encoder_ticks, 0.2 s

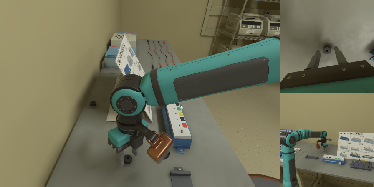R joints 21 8 105 0 67 -139, 669 -236 28, 0 0 -100, -88 -47 0, 46. Base. Camera 745 104 468, -24 -82 -52, -97 25 6
2290,2137,3239,2051,2813,464,46,0,0,2048

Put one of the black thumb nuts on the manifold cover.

2290,2141,3249,2052,2799,464,46,0,0,2048
